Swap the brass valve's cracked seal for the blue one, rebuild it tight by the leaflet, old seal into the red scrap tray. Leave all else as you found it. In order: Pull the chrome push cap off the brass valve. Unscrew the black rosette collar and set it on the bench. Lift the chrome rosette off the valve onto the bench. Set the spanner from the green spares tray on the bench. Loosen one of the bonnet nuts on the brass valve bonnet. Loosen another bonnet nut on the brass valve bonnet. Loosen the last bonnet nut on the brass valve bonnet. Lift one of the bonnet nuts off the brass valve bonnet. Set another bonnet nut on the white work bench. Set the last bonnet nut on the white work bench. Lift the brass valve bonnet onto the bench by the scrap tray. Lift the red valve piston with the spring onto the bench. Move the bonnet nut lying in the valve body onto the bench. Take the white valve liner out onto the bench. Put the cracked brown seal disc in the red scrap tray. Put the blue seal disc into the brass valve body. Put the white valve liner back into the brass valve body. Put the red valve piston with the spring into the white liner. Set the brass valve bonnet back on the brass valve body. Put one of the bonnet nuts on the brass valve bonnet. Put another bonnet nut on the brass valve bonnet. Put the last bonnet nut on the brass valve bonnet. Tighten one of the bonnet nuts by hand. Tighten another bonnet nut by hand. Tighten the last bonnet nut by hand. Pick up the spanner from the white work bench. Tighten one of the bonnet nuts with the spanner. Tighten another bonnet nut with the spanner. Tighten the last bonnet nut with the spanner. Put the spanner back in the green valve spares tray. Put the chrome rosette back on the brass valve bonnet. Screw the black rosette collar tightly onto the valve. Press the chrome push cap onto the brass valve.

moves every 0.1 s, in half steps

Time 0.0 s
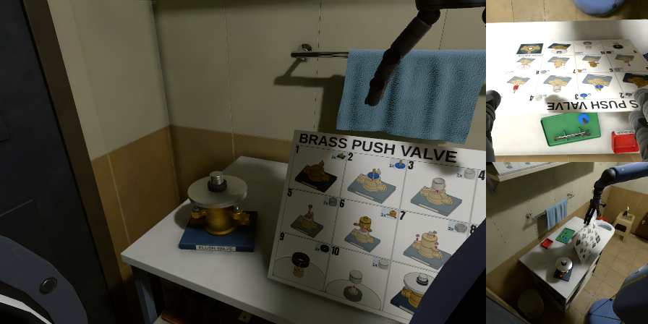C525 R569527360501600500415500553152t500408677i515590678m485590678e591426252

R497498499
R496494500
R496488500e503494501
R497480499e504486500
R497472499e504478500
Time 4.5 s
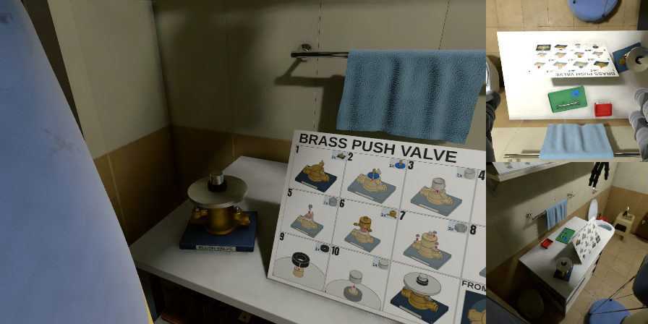C525 R566452363500600501414500551152t500408677i515590678m485590678e590350256

B499511548
B499512549
B500510540
B500506524
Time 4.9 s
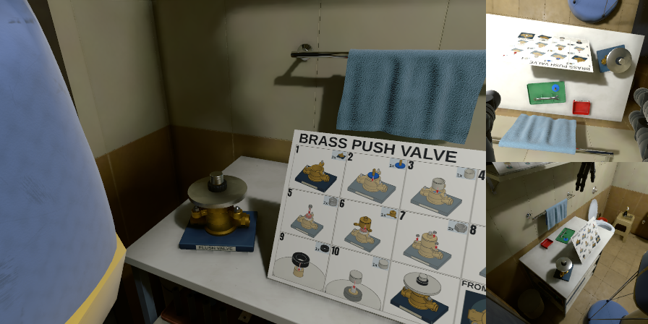C525 R544452384501600500408501539152t500408677i515590678m485590678e584350280

hold
hold
hold
hold
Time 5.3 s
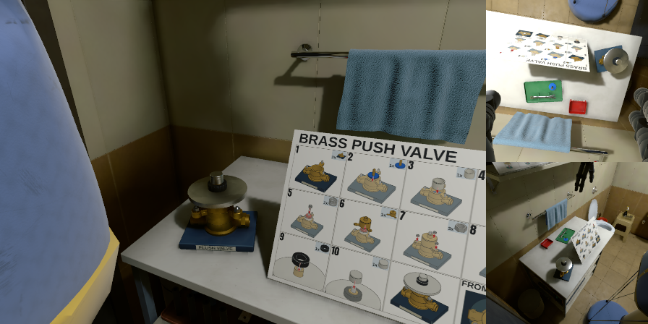C525 R544452384500600501407500537152t500408677i515590678m485590678e584350281

hold
hold
hold
hold
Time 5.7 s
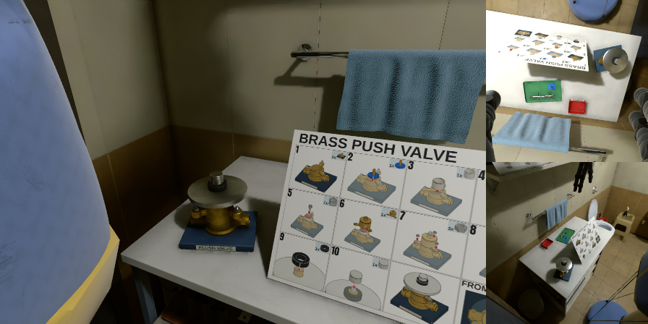C525 R542452386501600500407500537152t500408677i515590678m485590678e583350282

hold
hold
hold
hold
